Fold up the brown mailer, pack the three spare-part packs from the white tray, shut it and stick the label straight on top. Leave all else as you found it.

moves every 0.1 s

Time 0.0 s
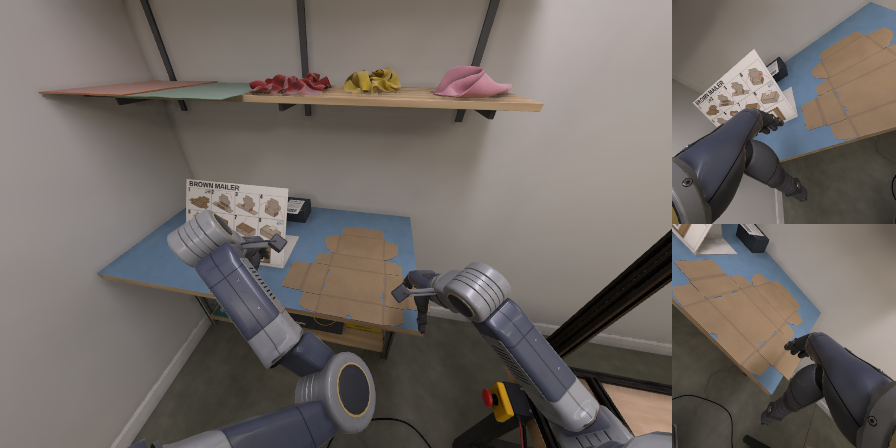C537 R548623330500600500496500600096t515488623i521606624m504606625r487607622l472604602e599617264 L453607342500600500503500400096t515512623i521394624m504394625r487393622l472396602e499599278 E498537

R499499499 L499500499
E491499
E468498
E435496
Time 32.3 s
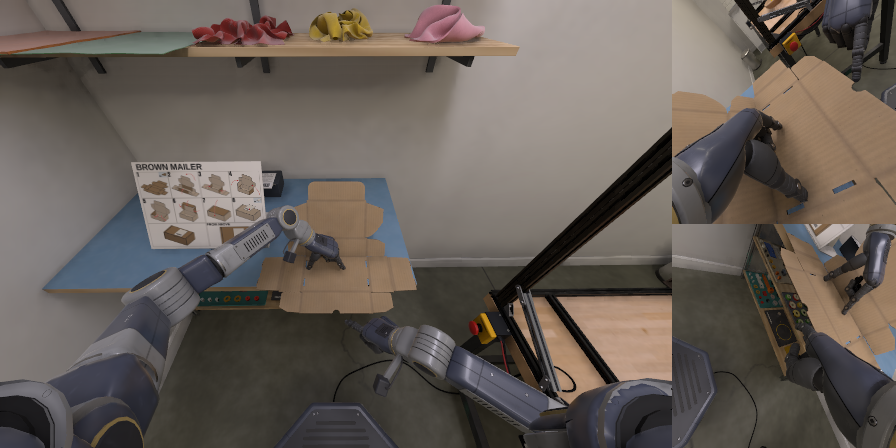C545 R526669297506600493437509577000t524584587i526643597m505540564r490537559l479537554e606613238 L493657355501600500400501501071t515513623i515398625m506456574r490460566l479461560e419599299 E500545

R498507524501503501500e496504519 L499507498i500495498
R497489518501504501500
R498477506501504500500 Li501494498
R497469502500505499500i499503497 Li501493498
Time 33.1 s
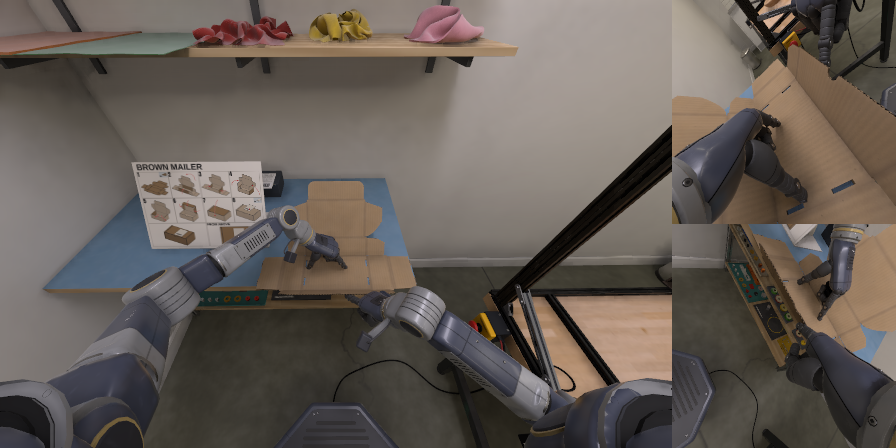C545 R523651307509598485450518585000t524584587i526644596m505540564r490537559l479537554e596621251 L493656355500600500400500501074t515513623i515392623m506456574r490460566l479461560e419599300 E500545

R497476523492503495500i497506491e477504544
R498482528492502496500i499505493e486492549
R499487533493501496500i501505493e492485548 Lt500498501i502499500
R499495535492501495500i502504493e491481545 Lt501498501i502500500
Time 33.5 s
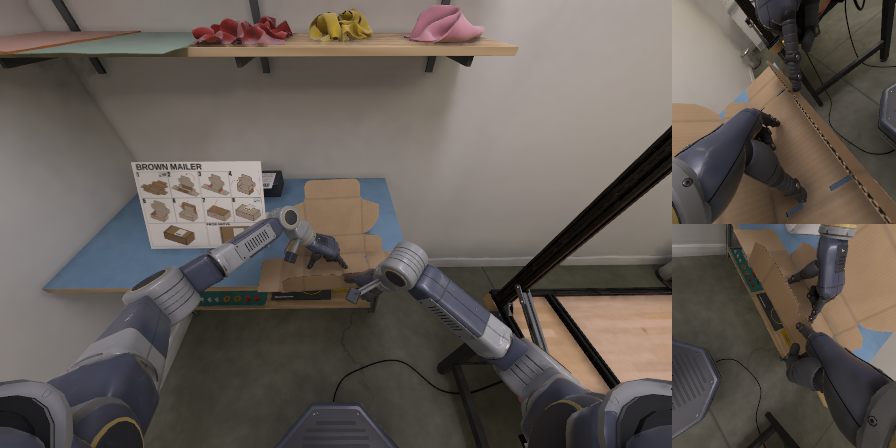C545 R523644318516595472453533582000t524584587i527645595m505540564r490537559l479537554e588619271 L493657355500600501400500501074t514513623i514391622m506456574r490460566l479461560e419599299 E500545

R498500530492501495500i502504493 Li502501501
R500500501501501500500i501504493 Li502502501
R502499471510501505500i499505493 Lt502497501i502503501
R502504461512501507500i498505493e509524443
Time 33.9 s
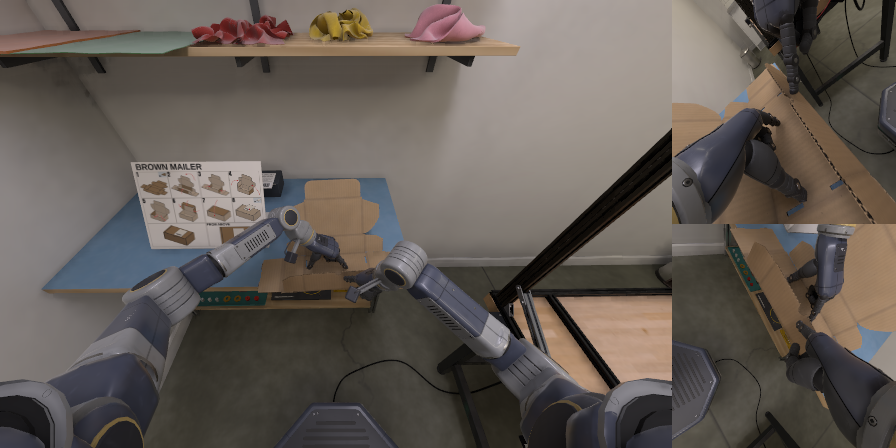C545 R523645315514596475453528584000t524584587i528648592m505540564r490537559l479537554e588619271 L494657355499600501400499501074t514513623i515391622m506456574r490460566l479461560e419599299 E500545

R501511465510500506500i497505493e507519442 Li501504502
R500513471508500504500i497503494 Li502505502
R499507483505500502500i499498502
Ri501497505 Li502506502
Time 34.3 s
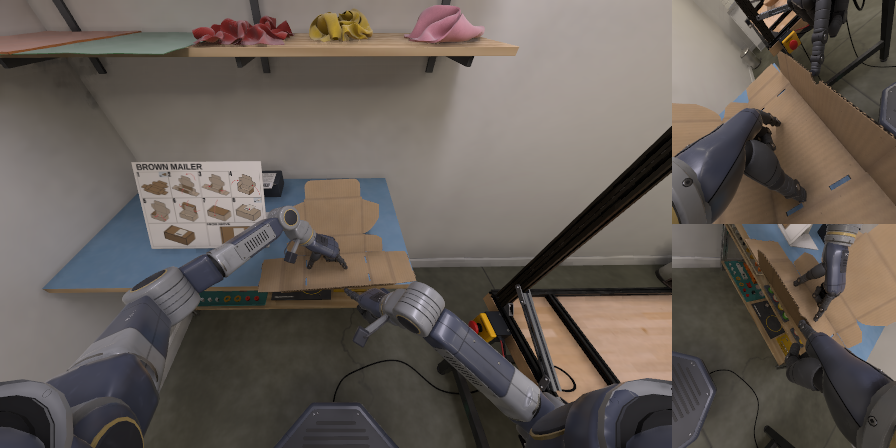C545 R523649306508599486452517586000t524584587i525648591m505540564r490537559l479537554e591624251 L494657355500600501400500501074t514513623i516392623m506456574r490460566l479461560e419599299 E500545

Ri502497504 Lt503497501
Ri502499502 Li501506502
Ri501497503 Li501506502
Ri500497503 Li501507502
Lt503496502
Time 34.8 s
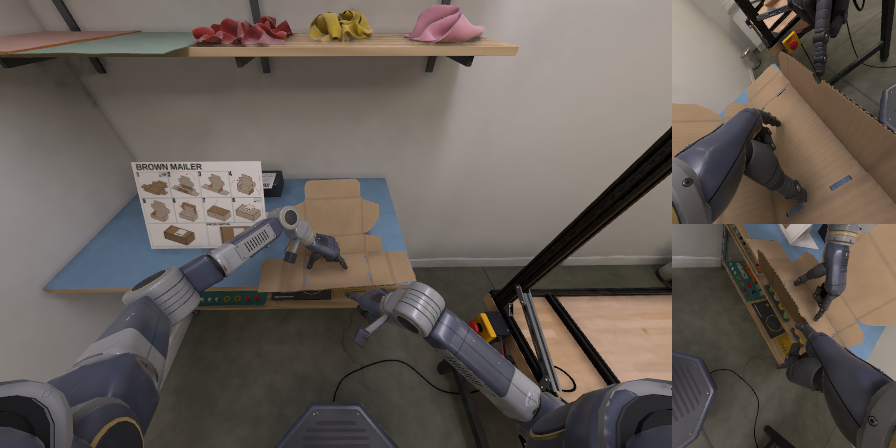C545 R523649306509599485452517586000t524584587i527643596m505540564r490537559l479537554e591624251 L494657355500600501400500501074t514513622i516393623m506456574r490460566l479461560e419599299 E500545

Li500508503
Lt503495502i500509503
Li500511503
Li501511503
Lt504495502i501512503
Li501513504
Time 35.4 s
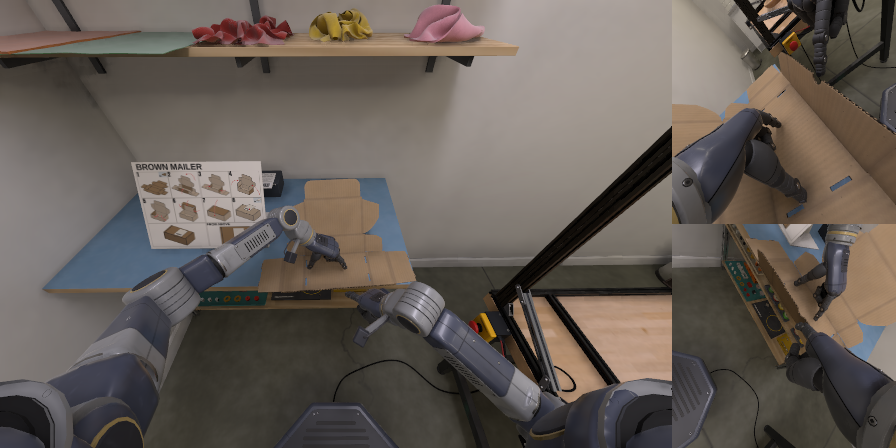C545 R523649306509599485452517586000t524584587i527643597m505540564r490537559l479537554e591624251 L494657355500600501400500501073t514513623i515395623m506456574r490460566l479461560e419599299 E500545

Li501514504
Lt504494502
Li501513503
R511501500500498500500
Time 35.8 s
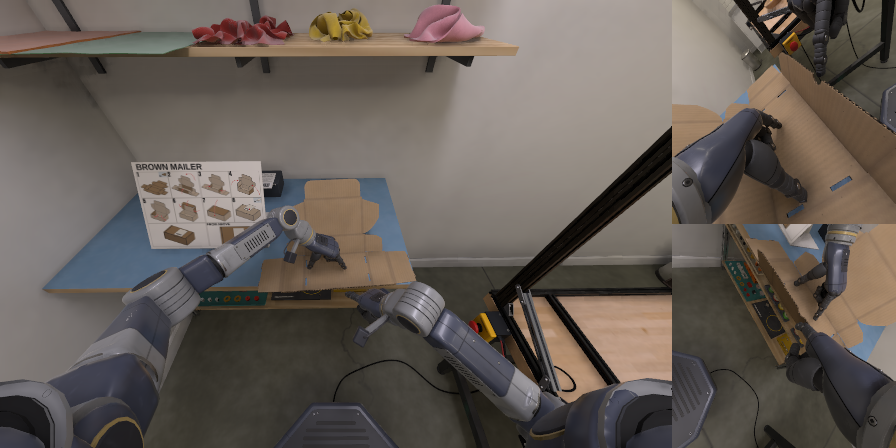C545 R523649306509599485452517586000t524584587i527643597m505540564r490537559l479537554e591624251 L494657355501600501400501501072t515513623i515397624m506456574r490460566l479461560e419600299 E500545

R532502501500496500500
R548503503500495500500
R552504504499495500500 Lt504494502
R549506508497496499500 Lt504493502
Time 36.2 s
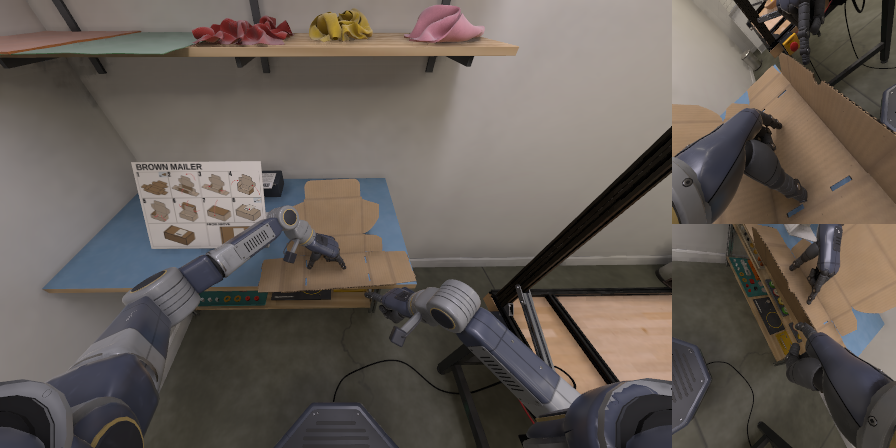C545 R541650307510598485446518582000t524584587i527643597m505540564r490537559l479537554e603616241 L494656355501600501400501501071t515513623i515398625m506456574r490460566l479461560e419600299 E500545

R546509515495498497500
R535507522494498495500
R518500527494495495500
R506494530495491496500
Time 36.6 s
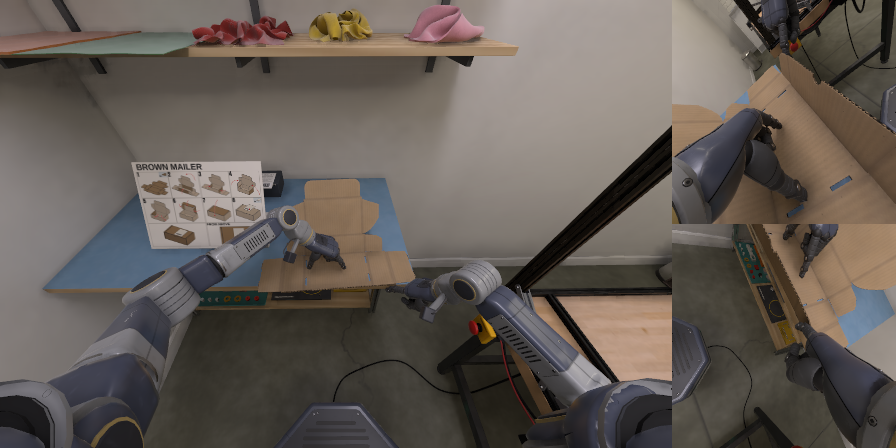C545 R556653316516596478443527577000t524584587i527643597m505540564r490537559l479537554e609610247 L494656355501600501400501501071t515513623i515398625m506456574r490460566l479461560e419600299 E500545

R502490530496487496500
R500487529497484496500i500501500 Lt504493502
R497487528497483496500i499501500
R492488526497483495500i499502498
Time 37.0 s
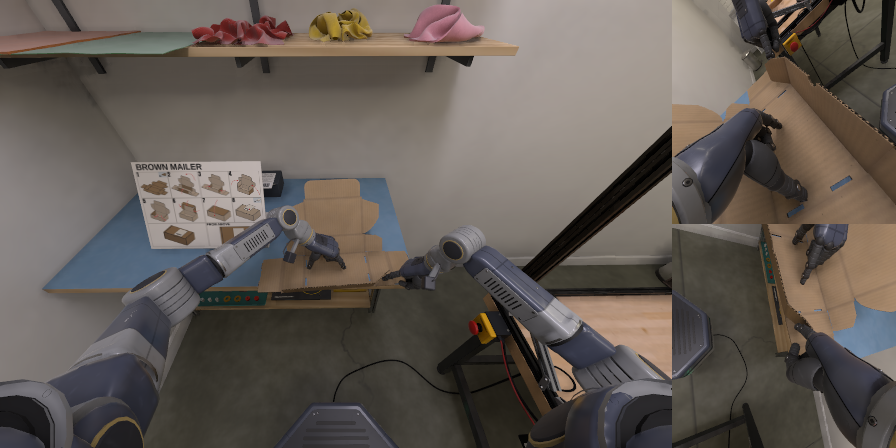C545 R557648329527593477429536561000t524584587i527642598m505540564r490537559l479537554e609602266 L494656355501600501400501501071t515513623i516398625m506456574r490460566l479461560e419600299 E500545

R486488523496484494500i498503496
R480488517496484494500i498505493 Lt503492502
R476490511497484494500i499505493
R474494504497484493500i501505493
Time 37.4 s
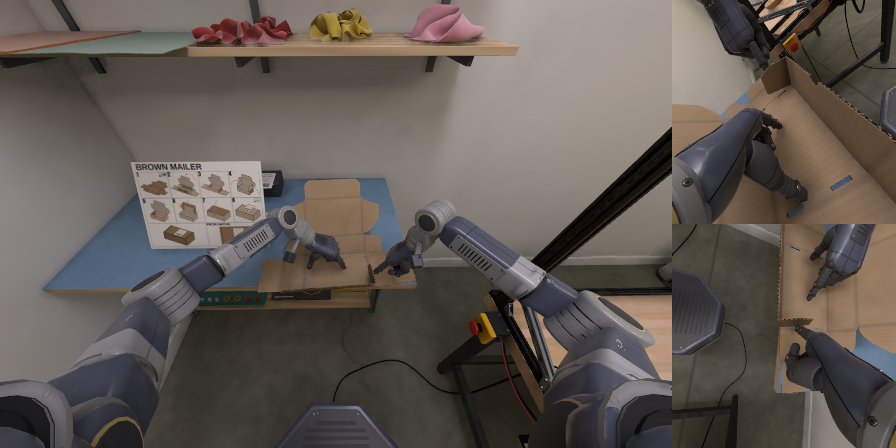C545 R550643337541589480420546539000t524584587i524643598m505540564r490537559l479537554e603594284 L494656355501600500400501501071t515513623i516398625m506456574r490460566l479461560e419600299 E500545

R473499495498484493500i504505493e482489526 Lt503494501i500511502
R483501494499490496500i506505493 Lt503495501
R503499501501502501500i507505493 Lt503496500
R518499504502511505500i506504493
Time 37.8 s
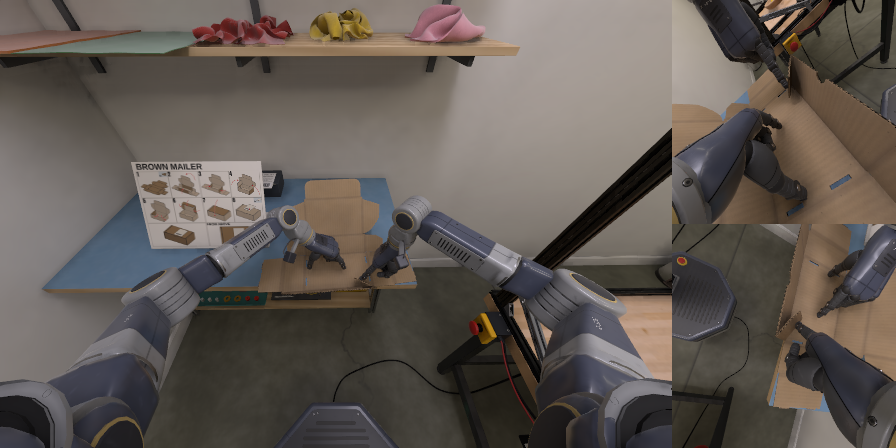C545 R545642337548586484419551528000t524584587i529646594m505540564r490537559l479537554e600591290 L494656355501600500400501501070t515511623i515398624m506456574r490460566l479461560e419600299 E500545

R522502500502514507500i503504493
R522505495503514506500i499504493 Lt503497501
R521506492503513506500i496504494 Lt503496501
R520502503502509503500i496500500
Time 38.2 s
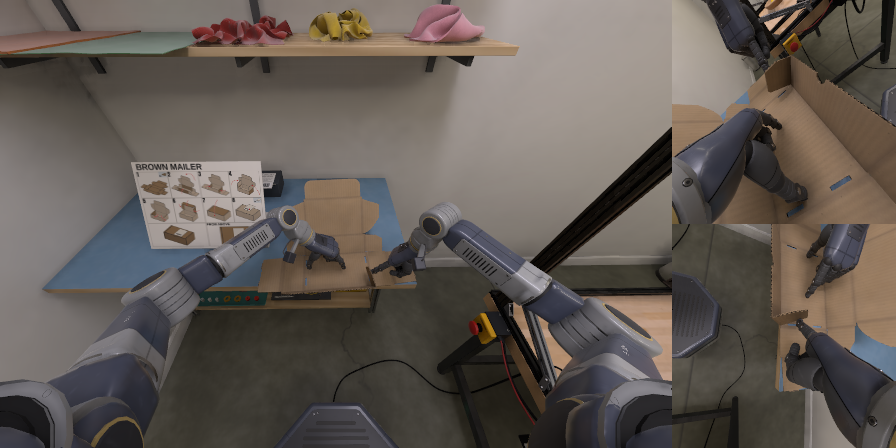C545 R554644335536591479422541547000t524584587i529649589m505540564r490537559l479537554e606596278 L494656355501600500400501501069t516512622i515399625m506456574r490460566l479461560e419600299 E500545

R520493524499502499500i498497504e500487511
R521486540498497497500i499497505e493476529
R520485545498495496500e488475533
R515486544498492496500e482477533 Lt502496501
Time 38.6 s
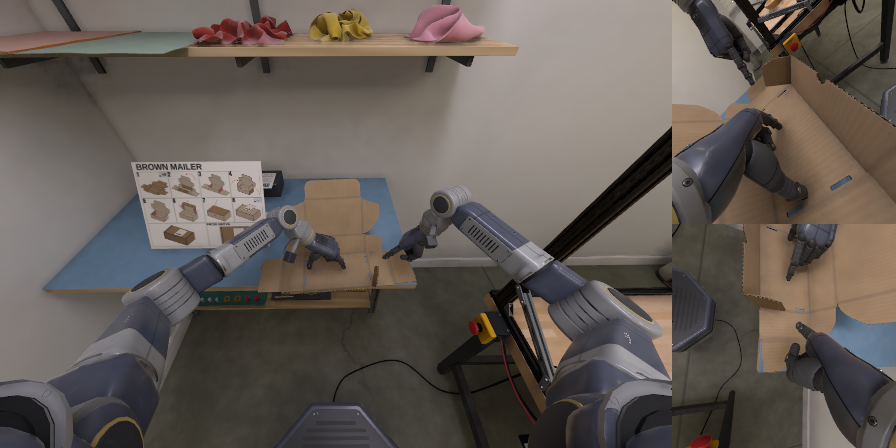C545 R563640350539589477423545545000t524584587i527646595m505540564r490537559l479537554e604589287 L494656355501600500400501501069t517511622i515399625m506456574r490460566l479461560e419599299 E500545

R509487542499487498500i500499501e477478533
R504488540500483499500i500498502 Lt501497501
R501490538501482499500i500498502 Li501510502
R500493536501482499500 Lt500497500
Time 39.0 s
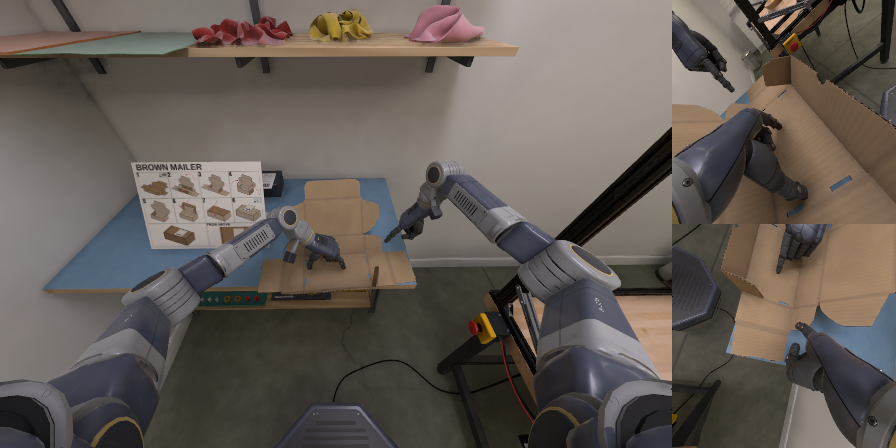C545 R566635368545588486416547526000t524584587i527644596m505540564r490537559l479537554e593580300 L494657355501600500400501501069t516511623i515399625m506456574r490460566l479461560e419600299 E500545

R499494537501482500500
R497501534500486500500
R496511527 Lt501496501
R495518518501498499500
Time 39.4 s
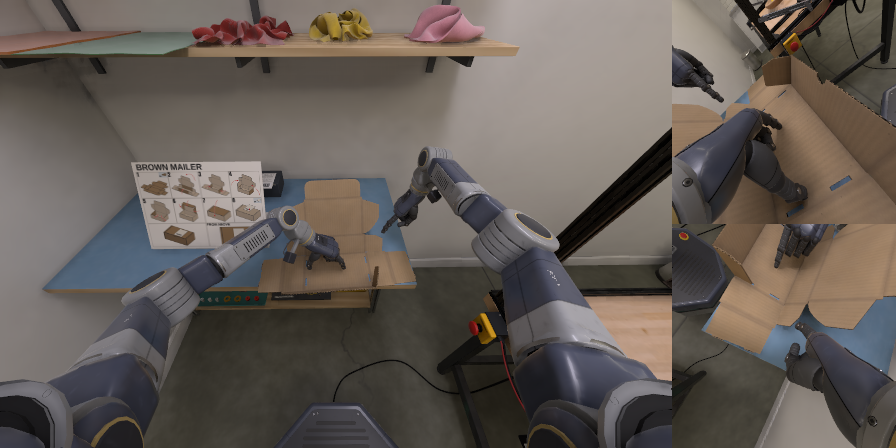C545 R565636383546588494412547509000t524584587i527644597m505540564r490537559l479537554e573574312 L494657355501600500400501501069t516511622i515399625m506456574r490460566l479461560e419600299 E500545

R490520506
R486518494
R491511484501502500500
R497504477500503500500 Li502510503
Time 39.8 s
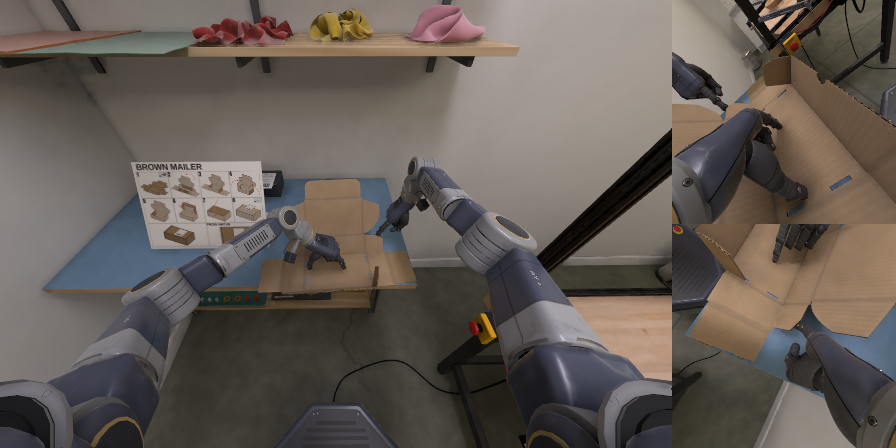C545 R561643382547588495412547510000t524584587i527644597m505540564r490537559l479537554e573578311 L494657355501600500400501501068t516511622i515399625m506456574r490460566l479461560e419600299 E500545

R499500472500507500500e540512483
R497500470500511500500
R493500470500508500500i502500500 Lt501497500i501510502
R487499472500503500500i503500500
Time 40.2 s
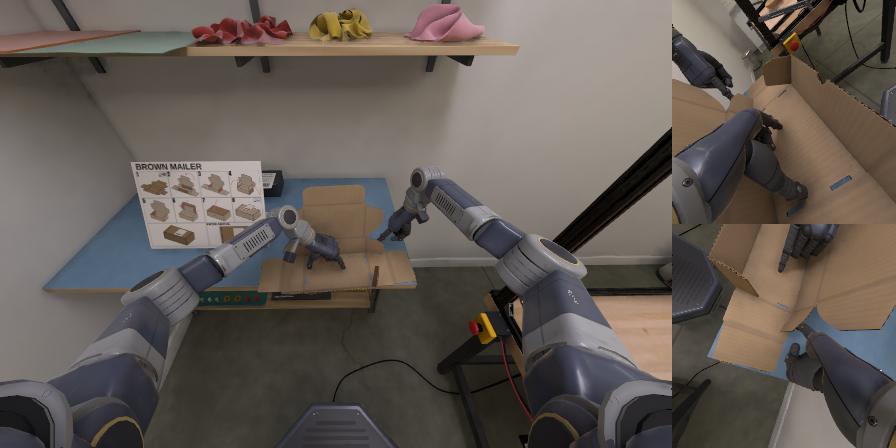C545 R559643370546588490414547521000t524584587i526643597m505540564r490537559l479537554e588583302 L493656355501600500400501501068t517511622i516399625m506456574r490460566l479461560e418599299 E500545

R481497476499504500500i504500500
R476495481499507500500
R472497487500509500500i503502498
R470500494500510501500i502503496e490500506
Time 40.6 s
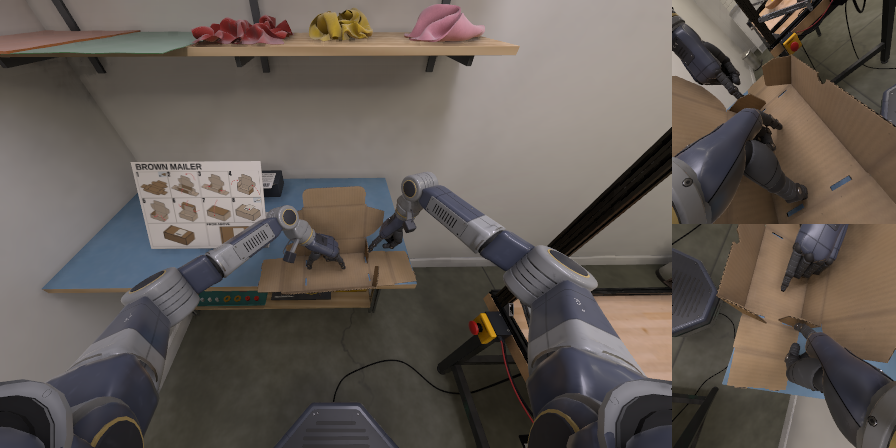C545 R550642361545588485417547529000t524584587i528642598m505540564r490537559l479537554e591586300 L494656355501600500400501501068t517511622i515399625m506456574r490460566l479461560e419600299 E500545

R471505502500509501500i500504495
R474509507500508500500i498504494
R495503503500501500500i496503495
R521493495500493500500i495501497
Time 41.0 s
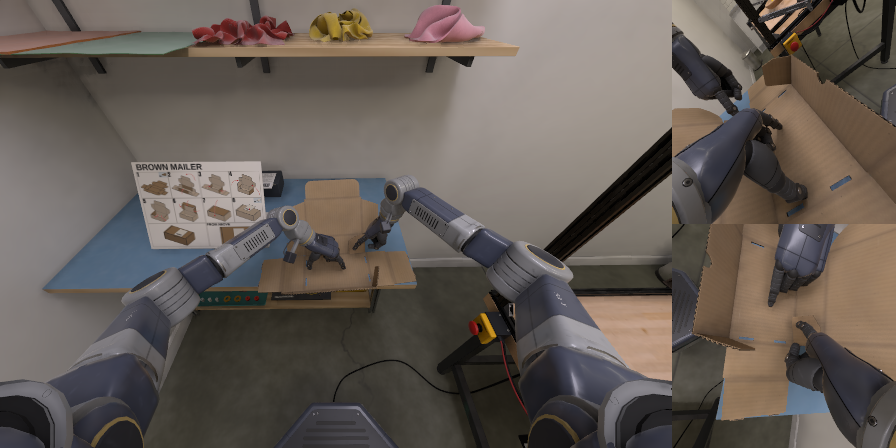C545 R541644362543588481420547536000t524584587i527646593m505540564r490537559l479537554e586586303 L494656355501600500400501501068t517511622i516399625m506456574r490460566l479461560e419600299 E500545

R537493497500488500500i495498502
R539499505500486500500i498496505
R526501507500491500500i502498504
R509500503500496500500i503499502e502495501
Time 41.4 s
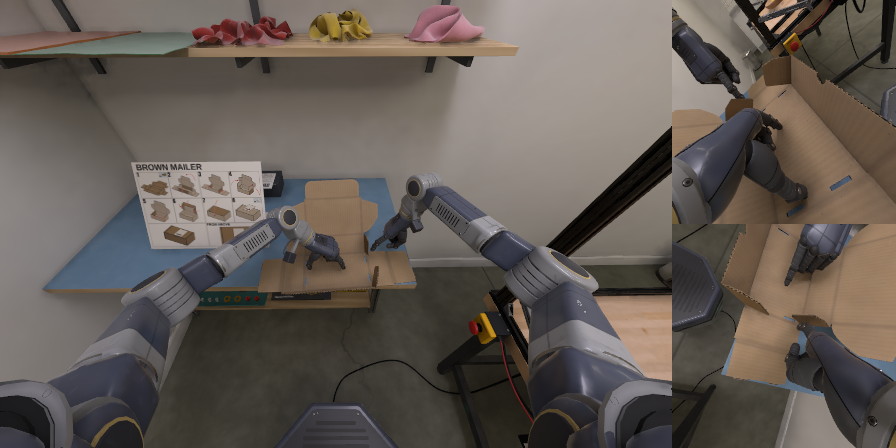C545 R555643363545588488415547523000t524584587i524643596m505540564r490537559l479537554e591586299 L493656355501600500400501501068t517511622i515399625m506456574r490460566l479461560e419600299 E500545

Ri503500501
hold
Ri501500500
Rt498486511i495483512m501503510r500502505l500501505
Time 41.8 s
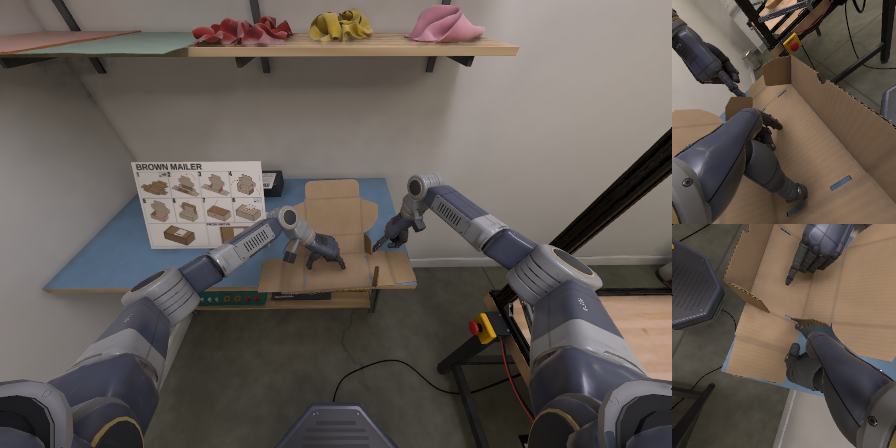C545 R556643364546588489414547522000t524584587i527643597m505540564r490537559l479537554e592585299 L494656355501600500400501501068t517511622i515399625m506456574r490460566l479461560e419600299 E500545

Rt493446528i490448520
Rt493433533i491456524
Rt494438526i494482513r500500502
Rt496447509i498504505m500501501r500500502l500501501
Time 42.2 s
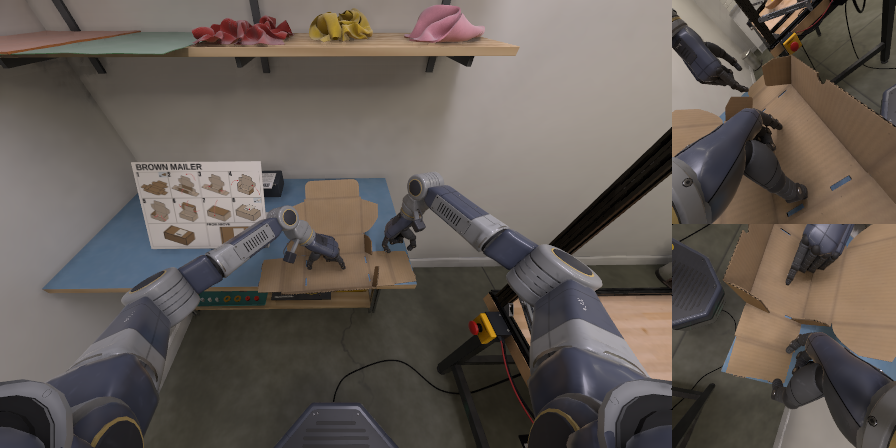C545 R556643364546588489414547522035t517522622i516601623m506543574r490539564l479538559e592585299 L494656355501600500400501501068t517511622i515399625m506456574r490460566l479461560e419600299 E500545

Rt498471502 Lt500498500
Rt499483498r500501501
Rt499493498 Lt500498501
hold
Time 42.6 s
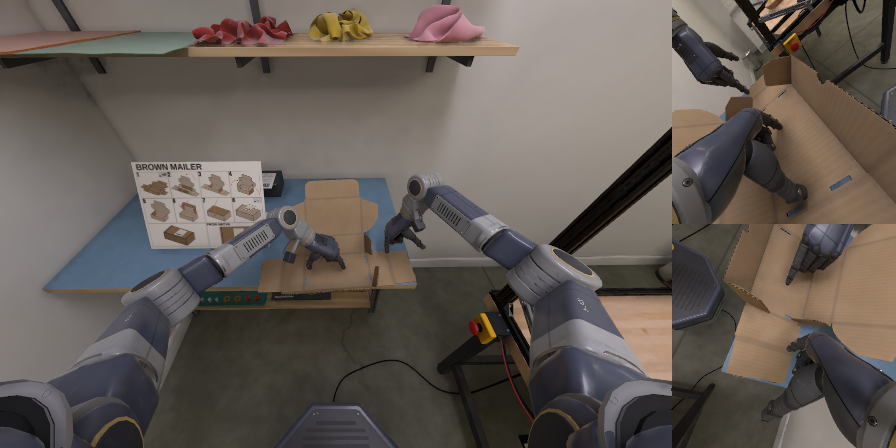C545 R556643364546588489414547522069t515490624i515606624m506544574r490540566l479539560e592585299 L494656355501600500400501501068t517511622i515399625m506456574r490460566l479461560e419600299 E500545

Rt500501500i500498501 Lt500497501
R509491501500501500500t500511501i500485502
R523477502500502500500t500515500i500483499
R524475503501506501500t500513497i500487497
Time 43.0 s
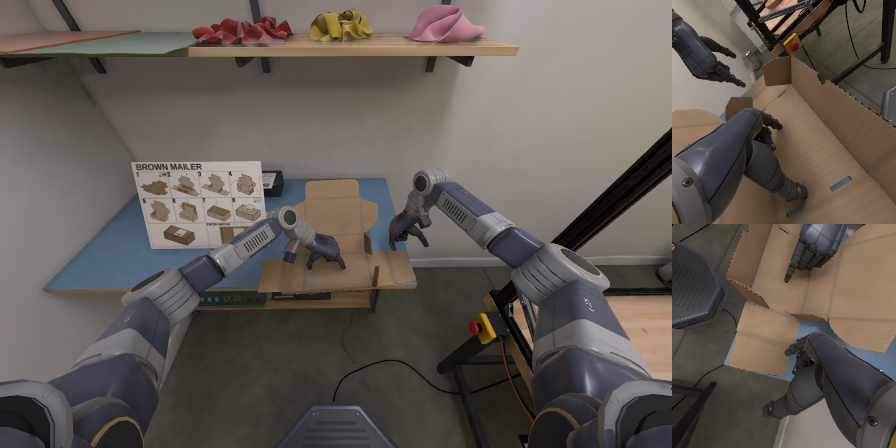C545 R561638364545588488415547523054t515499624i515592625m506544574r490540566l479539560e594583299 L494656355501600500400501501068t516511622i515400625m506456574r490460566l479461560e419600299 E500545

R512486504502512502500t500511491i500490486
R502496504502516502500t501512484i501489484
R498501504502517502500t501510486i501490487
R496503503503517502500t501511491i501492495
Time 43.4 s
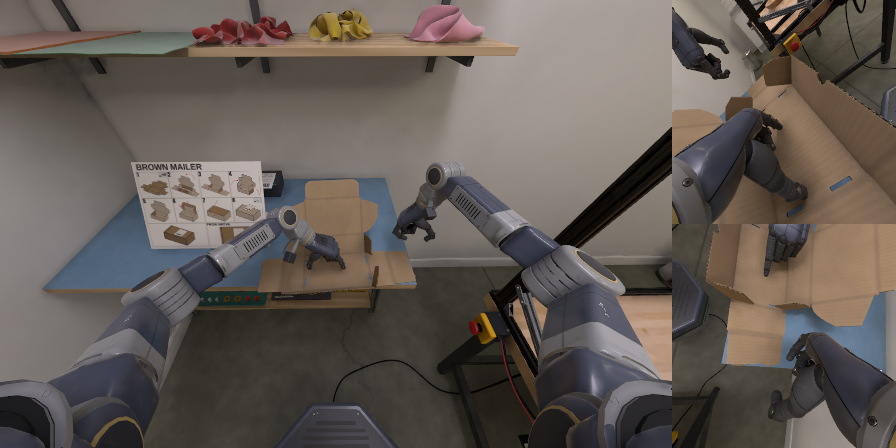C545 R563635366539590482420543542031t516514610i516577609m506544574r490540566l479539560e596583297 L494656355501600500400501501068t516511622i515400625m506456574r490460566l479461560e419600299 E500545

R495504503503517502500t499506499i500495498m500500499r500500499l500500499e503502497
R495504503503517502500t499501499i500497500m500500499r499500500e502503498
R495504504503517502500t500503498i501496499e501506496
R494505503503517502500t501511495i502489496m500500498r500501498l500500498e500507497
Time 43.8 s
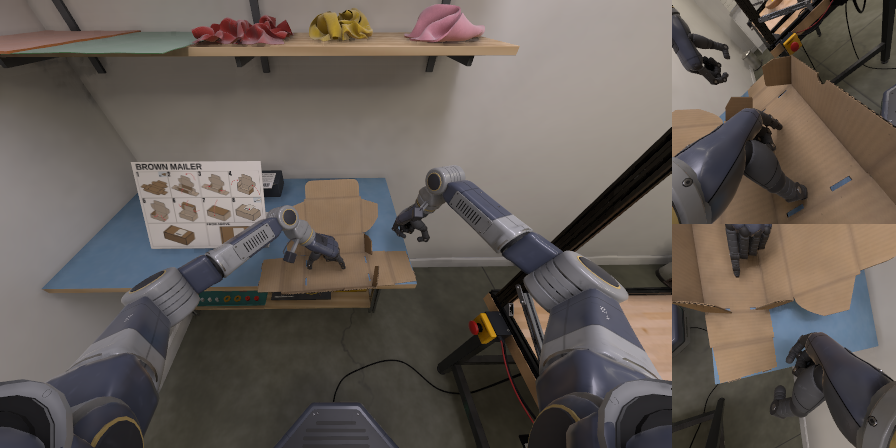C545 R561637367531592477433538563023t516520607i517572607m506544574r490540565l478539559e598585295 L494656355501600500400501501068t516511622i515399625m506456574r490460566l479461560e419600299 E500545

R494505503503517502500t500502499i500498499m500500501r500501500l501500500e500506497
R495505503503517502500t501507499i501495499m500500498r500501499l501500499e500506497
R495504503503517502500t500495502i499507503m500500502r500500502l500500501e500506497
R494505503503517502500m500500501e500506497
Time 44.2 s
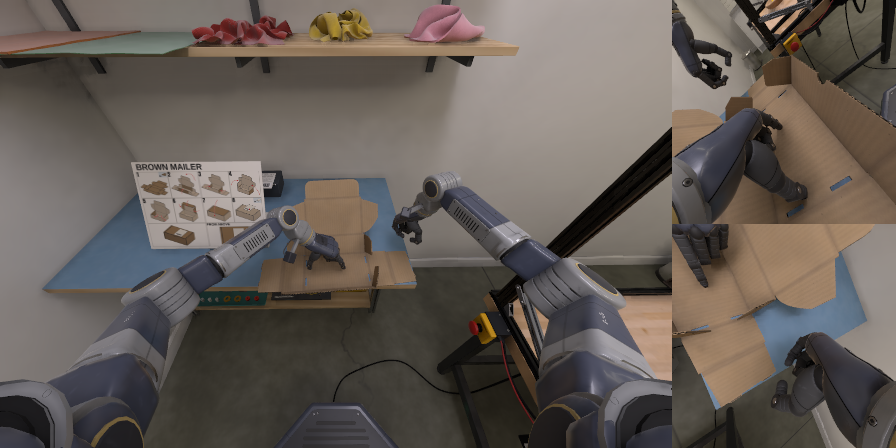C545 R559639368522594474448534579013t517527605i518566606m506544573r490541565l479539559e598587294 L494656355501600500400501501068t516511622i515400625m506456574r490460566l479461560e419600299 E500545

R494505503503517503500
R495505502503517503500
R495505502503517502500
R494506503503516502500
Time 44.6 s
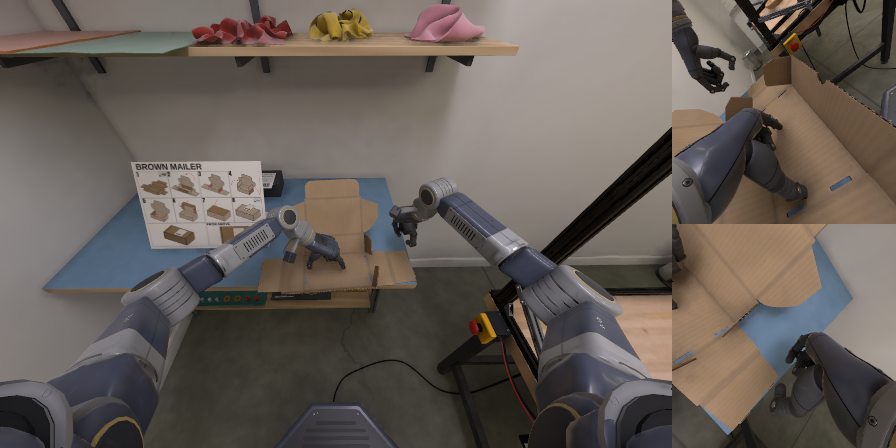C545 R556641370510596474472528592021t516522606i517572608m506544574r490540566l478539559e598590292 L494656355501600500400501501068t516511622i515400625m506456574r490460566l479461560e419600299 E500545

R494508503503516502500
R495518502502514502500
R497532501501510501500e494512497
R498529500501506500500
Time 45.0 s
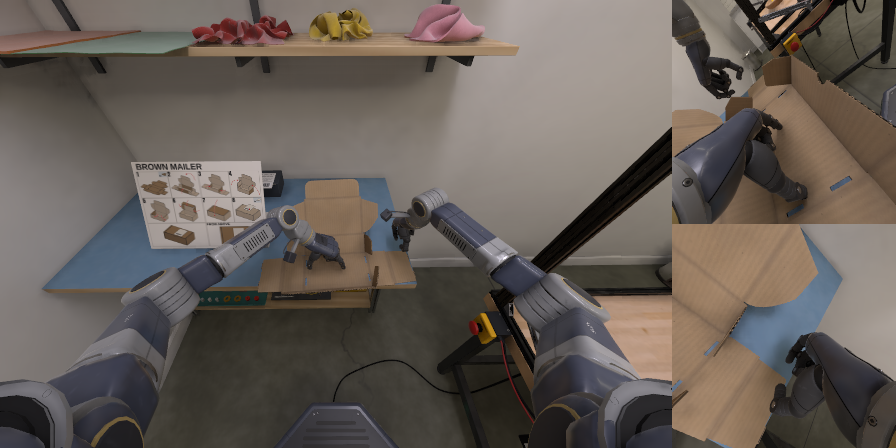C545 R554650371502597475491525596021t516522606i517572608m506544574r490540566l478539559e596595291 L494656355501600500400501501068t516511622i515399625m506456574r490460566l479461560e419600299 E500545

hold
R499502499
hold
hold
hold
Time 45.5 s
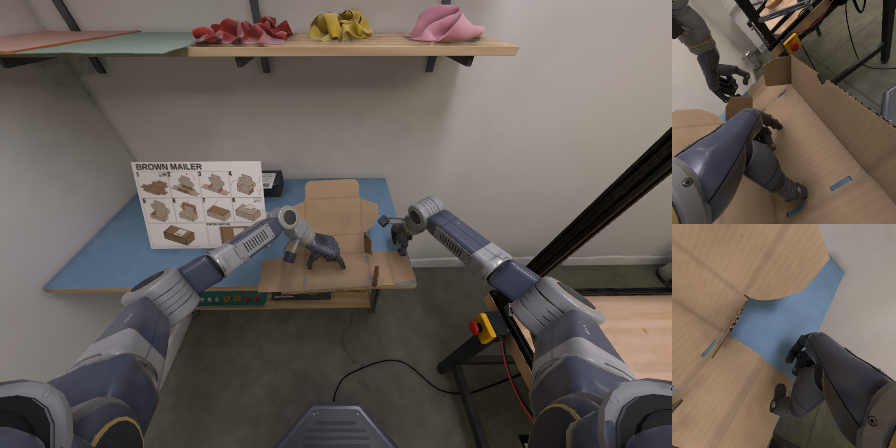C545 R554653371502597476493524597021t516522606i517572608m506544574r490540566l478539559e595596290 L494656355501600500400501501068t516511622i515400625m506456574r490460566l479461560e419600299 E500545

R500504499 L498507498
R500510499 L498506498
R500514499 L498505498
R499515498 L498504498
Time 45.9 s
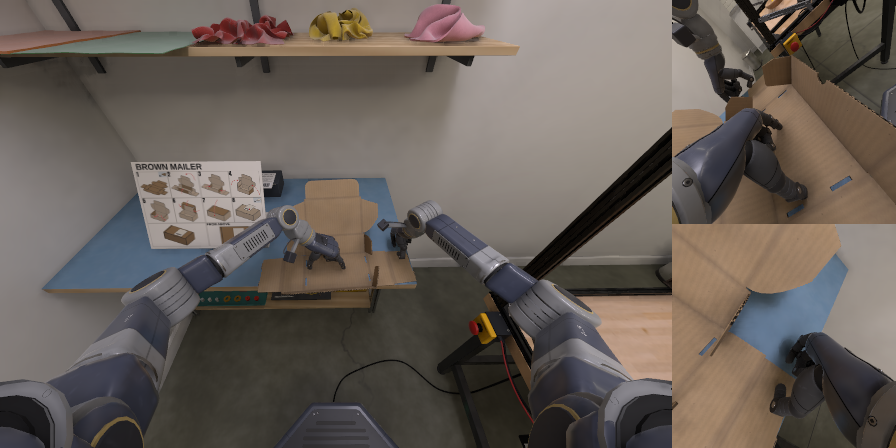C545 R554658371502597476493524597021t516522606i517572608m506544574r490540566l478539559e595598290 L494656355501600500400501501068t517510622i515400625m506456574r490460566l479461560e419599299 E500545

R500512496 L498503498
R500505492
R500504487
R501504485
